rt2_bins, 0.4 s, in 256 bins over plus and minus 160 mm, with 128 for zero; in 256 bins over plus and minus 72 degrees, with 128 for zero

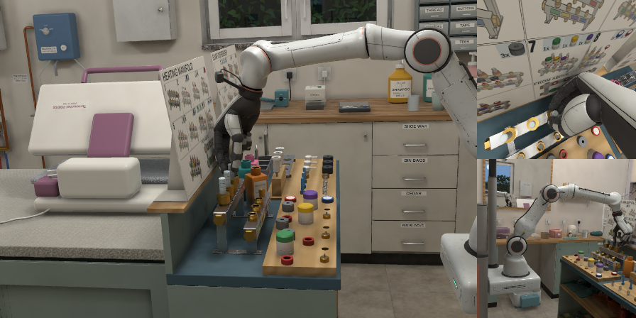R 733 -86 1040, -6 40 -91, 64 -69 -35, 14, tips 21 49 176, 34 83 177, 9 86 179, -14 57 90, -31 55 82. Base. Camera 450 1349 1435, 17 -95 -25, -98 -17 -5

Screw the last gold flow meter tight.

0 127 129 128 128 128 81 255 129 148 122 126 122 126 127 122 124 128 128 125 129 129 125 128 128 128
